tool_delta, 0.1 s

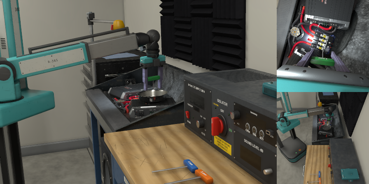R 55 431 2058, -4 100 9, 88 -1 47, 75. Camera 1340, -1 22 98, 100 5 0

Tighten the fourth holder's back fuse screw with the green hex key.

R499502501500499546490
